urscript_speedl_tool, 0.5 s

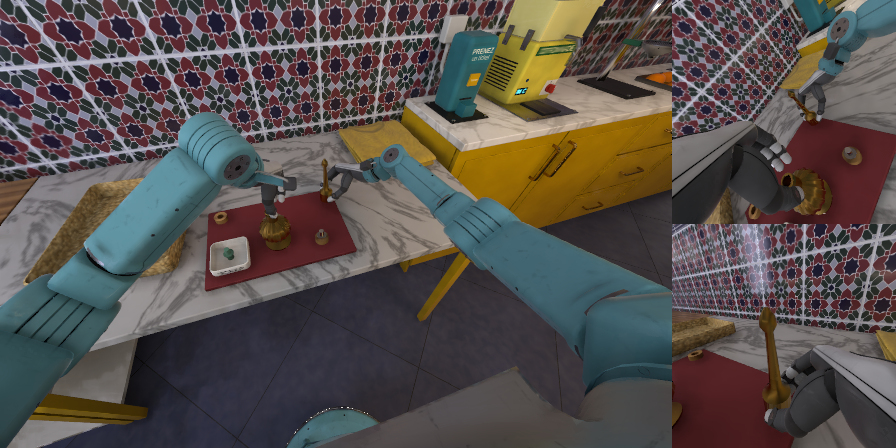R -25 473 540, -62 72 -31, -46 -2 89, 29, tips 15 24 124, 20 69 125, 3 68 125. L -130 360 375, -1 100 0, -5 0 -100, 34, tips 15 -22 124, 21 -71 125, 4 -71 125. Base. Camera 1328, 0 75 66, 100 0 0

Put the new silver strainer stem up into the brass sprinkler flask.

speedl(in_tool([0.000, 0.000, 0.000, 0.00, 0.00, 0.00]), a=5) # right
rq_move(217) # right
set_thumb([0.000, 0.000, 0.000]) # right
set_index([0.000, 0.000, 0.000]) # right
set_middle([0.000, 0.000, 0.000]) # right
speedl(in_tool([0.147, -0.046, 0.130, 0.00, 0.00, 0.00]), a=5) # left
rq_move(170) # left
set_thumb([0.000, 0.000, 0.000]) # left
set_index([0.000, 0.002, 0.000]) # left
set_middle([0.000, 0.000, 0.000]) # left
set_base([0.000, 0.000, 0.000])
